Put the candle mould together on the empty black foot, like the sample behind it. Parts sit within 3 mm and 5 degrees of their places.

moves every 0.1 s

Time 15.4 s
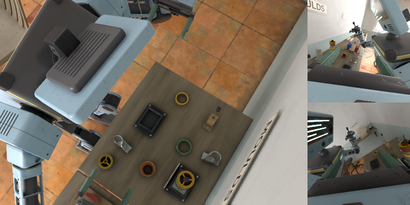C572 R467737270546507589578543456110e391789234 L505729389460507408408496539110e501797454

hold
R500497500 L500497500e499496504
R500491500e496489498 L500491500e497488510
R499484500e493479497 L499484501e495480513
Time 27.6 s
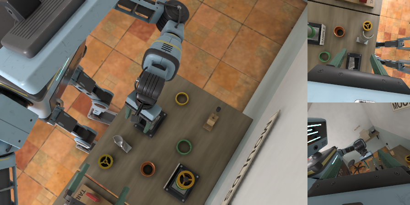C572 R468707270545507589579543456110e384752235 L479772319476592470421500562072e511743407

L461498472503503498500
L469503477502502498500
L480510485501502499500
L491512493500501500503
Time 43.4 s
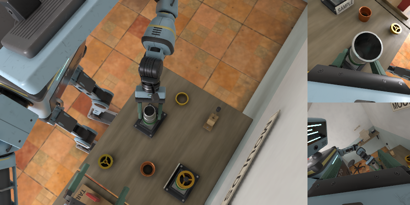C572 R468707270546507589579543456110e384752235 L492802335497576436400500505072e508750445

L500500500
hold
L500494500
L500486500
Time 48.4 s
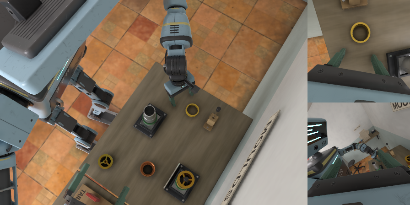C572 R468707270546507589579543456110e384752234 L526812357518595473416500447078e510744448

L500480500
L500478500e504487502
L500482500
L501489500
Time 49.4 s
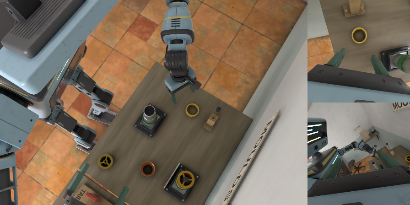C572 R468707270546507589579543456110e384752235 L526803357518595473416500446078e512739449

L503500497500498500500
L506500493499494500500
L510500488499490500500
L513500484499487499500
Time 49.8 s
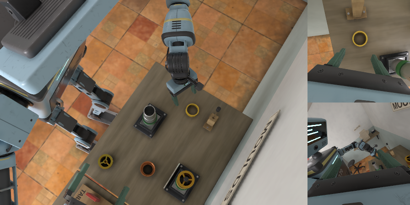C572 R467707270546507589579543456110e384752235 L528803355520594473420499440078e512740445

L515499482499486499500
L515499482499486499500
L513499486499488499500
L509500490500491499500
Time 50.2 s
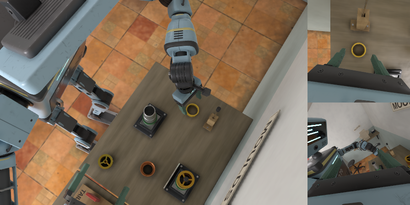C572 R468707270546507589579543456110e384752235 L535802347526594476434499425078e513742437

L506500494500494499500
L503499496
hold
L500500499500500500500
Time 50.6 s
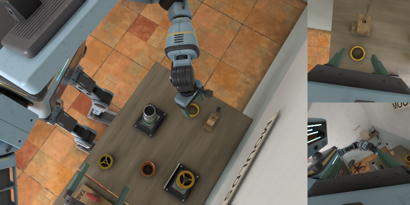C572 R467707270546507589579543456110e384752235 L536802345528593478438500421078e513743434

hold
hold
hold
L500507500
L501515500500499500494
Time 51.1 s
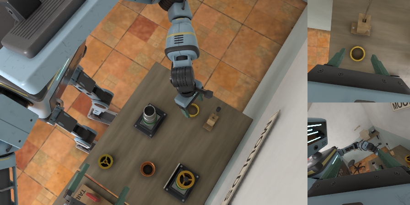C572 R467707270546507589579543456110e384752235 L536804345528593478438500421078e513743434

L500520500
L500521500500500499497
L500518500
L500513501500500500460
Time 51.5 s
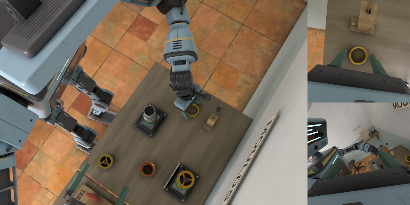C572 R468707270546507589579543456110e384752235 L537813345529593478439500421063e512747433

L500506500500500500460
L500501500500500500460
L500500500500500500490
L500500500500500500490
L500500500500500500490
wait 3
L500491500e503493500
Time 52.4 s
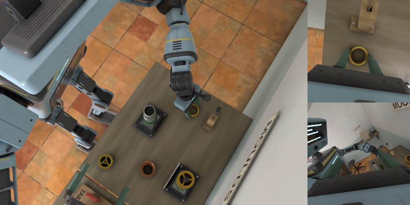C572 R468707270546507589579543456110e384752235 L537813345529593478439500421053e511748433

L500481500e505488501
L497469498
L493462498500501500500
L487458496500503500500
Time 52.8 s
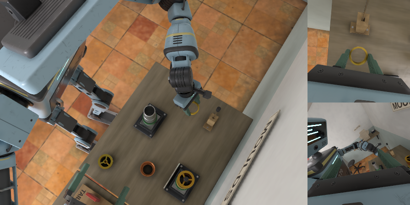C572 R468707270546507589579543456110e384752235 L535801345529593478438500421053e514742434

L481459495500505501500
L474461493500506501500
L469464492501507500500
L465467491501508500500e505484490
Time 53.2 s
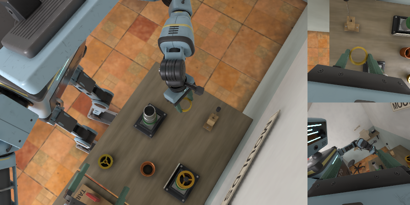C572 R468707270545507589579543456110e384752235 L524784342526593475432500427053e516736432

L462470490500509501500
L458474489500510501500
L456480489500511500500
L455485489500511500500
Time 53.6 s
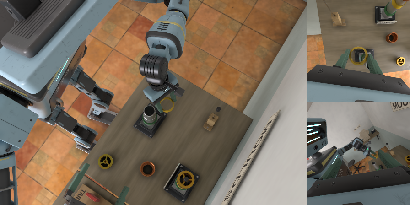C572 R468707270545507589579543456110e384752235 L506773338522593472422500438053e517731426

L458491489500509501500
L471502492501506501500
L484512496501504500500
L494512499500502500500
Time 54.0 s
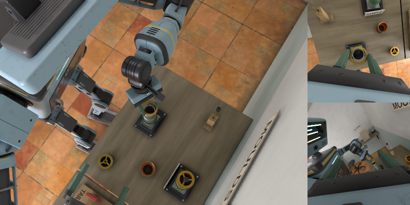C572 R467707270546507589579543456110e384752235 L493773334519594471416500446053e517732419

L499507500
hold
L500501500
hold
hold
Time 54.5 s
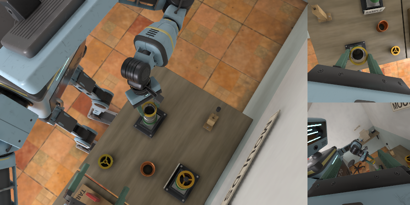C572 R467707270546507589579543456110e384752235 L492775334519594471415500447053e517733419

L500505500499500499500
L500509500
L499511501499500499500
L500510500
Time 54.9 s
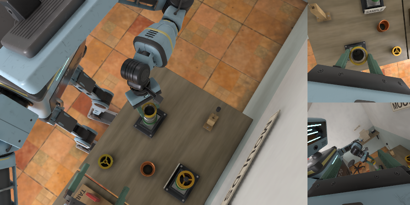C572 R468707270546507589579543456110e384752235 L492778334520593469415501447053e516735420

L500514500e499504502
L500518500
L500520500
L500519500
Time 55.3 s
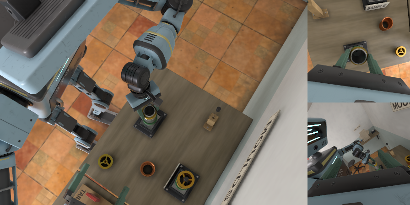C572 R468707270546507589579543456110e384752235 L492785334520593469415501447053e515739421

L500514501
L500510501
L500505500
hold
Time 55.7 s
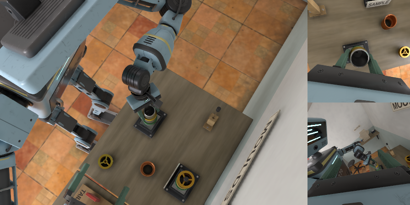C572 R467707270546507589579543456110e384752235 L493790335520593469415501447053e514741421

hold
L499502500500500501517
hold
L500501500
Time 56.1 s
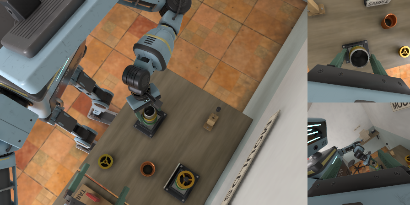C572 R468707270546507589579543456110e384752235 L492790335519593469415500447070e514741421

hold
L500498500
L500489500
L501479499500500500503
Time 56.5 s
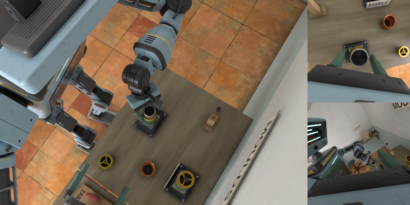C572 R468707270546507589579543456110e384752235 L492787334519593469415500447070e515740421

L503470493
L507470485500501499506
L513488472500503500500
L517509460500504500500
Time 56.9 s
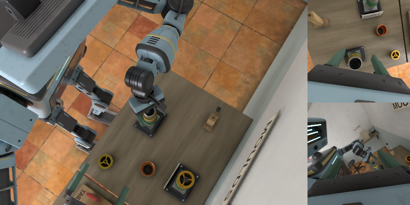C572 R467707270546507589579543456110e384752235 L496779326519593469414500449079e516735416

L514521454500505500500e494505466
L508523453499505500500e491506464
L500523453499505500500
L492524453499505500503
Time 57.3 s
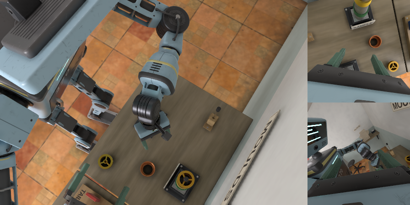C572 R468707270546507589579543456110e384752234 L499789305516593467410500456081e511738400

L485524454499504500500
L482522457499504499500
L483518465499504499500
L485514474
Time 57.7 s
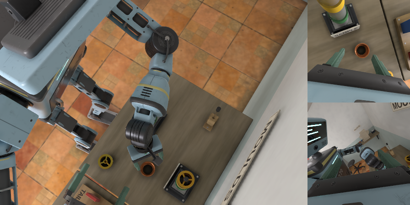C572 R467707270546507589579543456110e384752235 L492798288514593466408500461082e502742383

L491508484499501500500
L495504492
L499502497
L499501499500501500500
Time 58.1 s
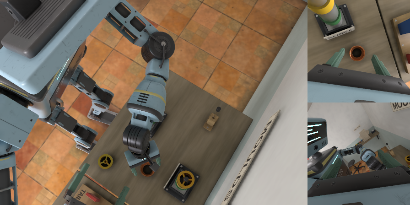C572 R468707270546507589579543456110e384752235 L490799285514593465408500461082e499743379

hold
hold
L501508500500500500497
L502517500500500499493
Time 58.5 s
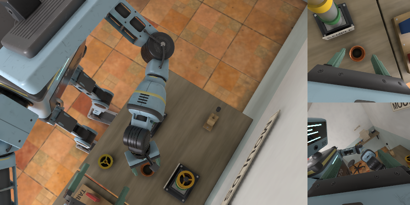C572 R467707270546507589579543456110e384752235 L490802285514593466407500462075e499744379

L501523499
L501523499
L501520500
L500514501499499500460
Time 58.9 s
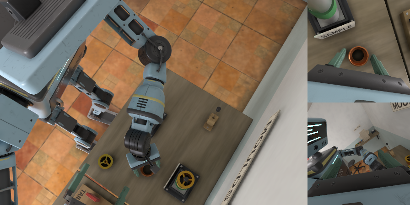C572 R468707270546507589579543456110e384752235 L491811285515593465407500462068e496748379

L499507501499499500460
L500501500500500500460
L501499500500500500490
L501499500500500500490
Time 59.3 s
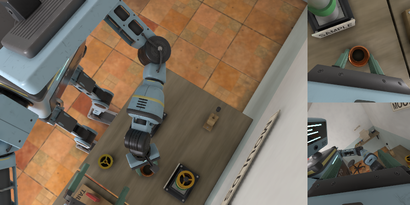C572 R468707270546507589579543456110e384752235 L491812285515593465408500461056e496749379

L500499500500500500490
hold
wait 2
L500490500
L500479501
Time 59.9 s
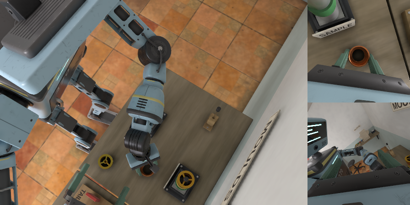C572 R468707270546507589579543456110e384752235 L490810285515593465408500462056e496748379

L501467504
L500460509
L501457516500499500500
L502458523500497500500
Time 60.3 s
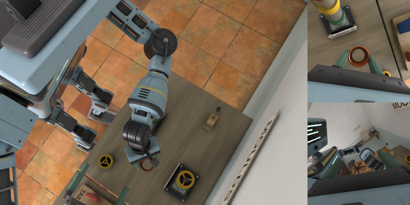C572 R467707270546507589579543456110e384752235 L491794289515592465408500461056e502741383

L502461531501497500500
L501464537501497501500
L501468541500496501500
L502471543500495500500e517485533
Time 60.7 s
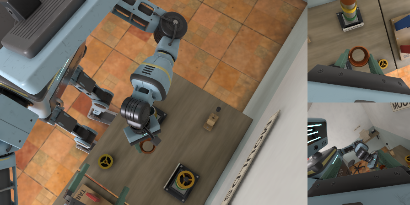C572 R468707270546507589579543456110e384752235 L491778304516592466410500456056e510735394

L502476546501495500500
L502481549501496500500
L502487550501495501500
L501492547501495501500
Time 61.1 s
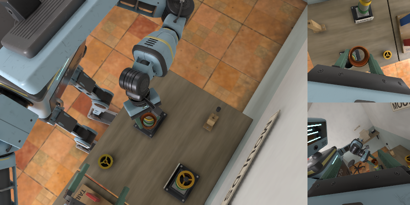C572 R468707270546507589579543456110e384752235 L492769325519593467413500450056e516731411

L501502534
L500512519501498500500
L500512507
L500507502
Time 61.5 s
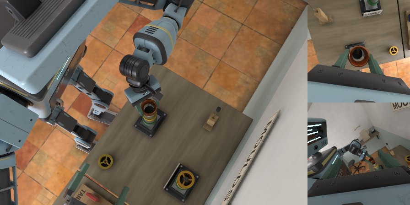C572 R468707270546507589579543456110e384752235 L492772334520593469415500447056e517733419

L500503500
hold
L500500500
hold
hold
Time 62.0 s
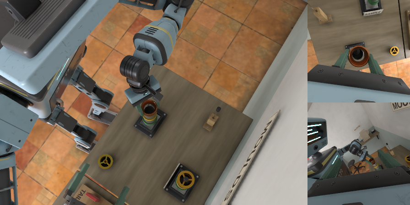C572 R468707270546507589579543456110e384752235 L492773335520593469415500447056e517733420

L500505500499500500500
L500510501
L500511501499500500500
L500509500
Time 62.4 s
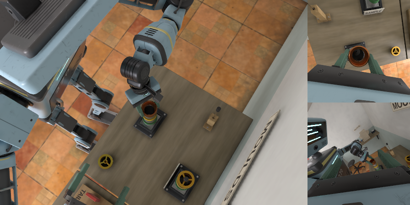C572 R468707270546507589579543456110e384752235 L492777335520592467415499447056e516736421

L500509500
L500508500
L500505500
hold
hold
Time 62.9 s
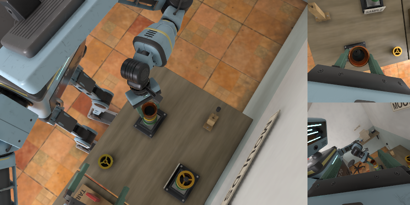C572 R467707270546507589579543456110e384752235 L492779335520592467415500447056e516737421

L500502500500500500517
hold
hold
hold
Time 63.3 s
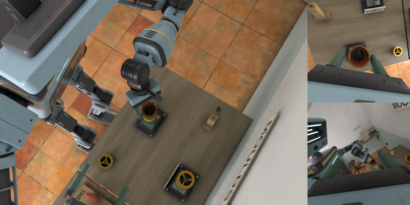C572 R468707270546507589579543456110e384752235 L492780335520592468415500447073e516738421

L500498500
L500489500
L499479498500501500503
L495472490500504500500e504481487
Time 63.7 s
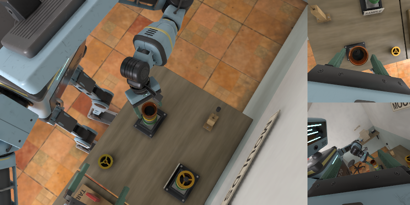C572 R468707270546507589579543456110e384752235 L492775334520592467415500447076e516735420

L491473479500508500505
L485488465500513500500
L480505455501517501500
L475516454501518501500
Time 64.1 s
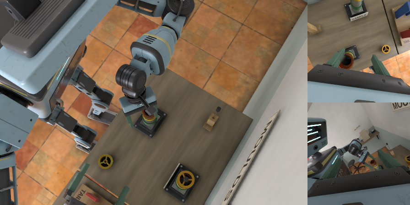C572 R468707270546507589579543456110e384752235 L486770320513593465407500464081e515731407

L471521458500518500500
L467526465499518500500
L464529470499517500500
L462532474500516500500
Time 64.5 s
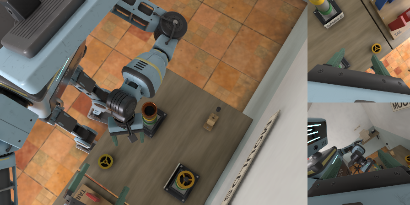C572 R468707270545507589579543456110e384752235 L472781304504593463401500490081e508737391

L462533477500516500500
L462533480500515500500
L463533484500514500500
L468528488500512500500
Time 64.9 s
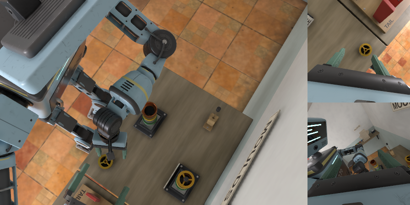C572 R468707270546507589579543456110e384752235 L456795295496593464401500512081e499744380

L476521491500509501500
L485513494500505501500
L492507497500503500500
hold
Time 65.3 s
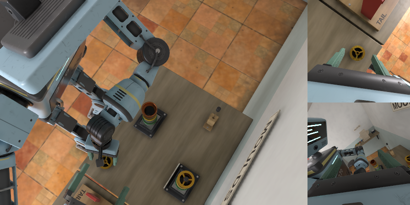C572 R467707270546507589579543456110e384752235 L448802293492593465402500522081e495747376

L499501500
hold
hold
hold
L501507500
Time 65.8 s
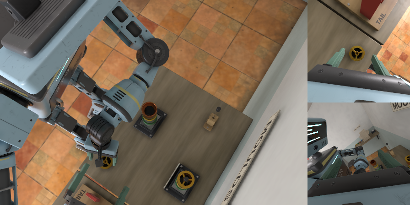C572 R468707270546507589579543456110e384752235 L448802293492593465403500522081e494747376

L501515500499499500495
L501520500
L501521499
L501518500
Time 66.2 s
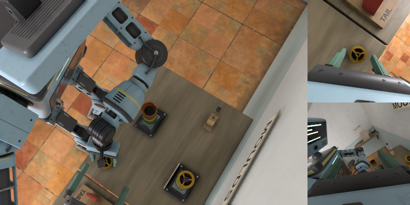C572 R468707270546507589579543456110e384752235 L449810292492593465402500521076e493751377

L500512500500500500460
L500506500500500500460
L500501500500500500460
L500500500500500500490
L500500500500500500490
L500500500500500500490
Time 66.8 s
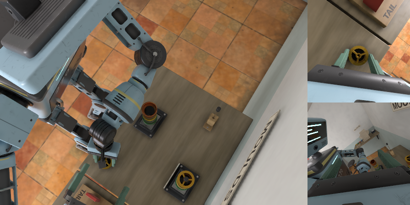C572 R468707270546507589579543456110e384752235 L449813292492593464402500522057e492752377

hold
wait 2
L500490500e504492498
L501479501
L504467503500499500500
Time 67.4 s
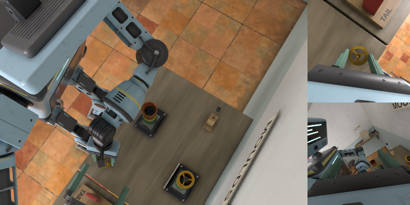C572 R468707270546507589579543456110e384752235 L449807293492593464402500521057e494749377

L507461506500497500500
L513458511500495500500
L518459517501493500500
L524461522501490500500
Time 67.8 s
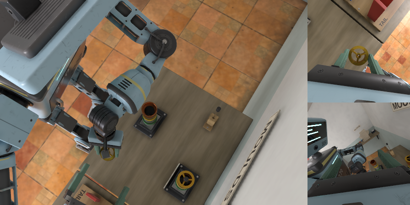C572 R467707270546507589579543456110e384752235 L455789299495593464401500513057e501742381

L527465525500488500500
L530468528500487500500
L531470530501487500500
L532472531501486500500
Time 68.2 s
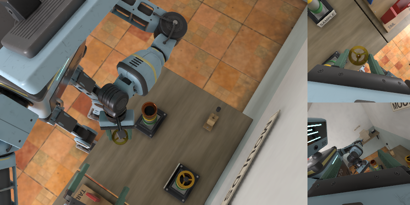C572 R468707270546507589579543456110e384752235 L468775311502593464400500493057e509735392

L533475532500486501500
L535479533500485501500
L536483535501485500500
L536486535501485500500e510488539
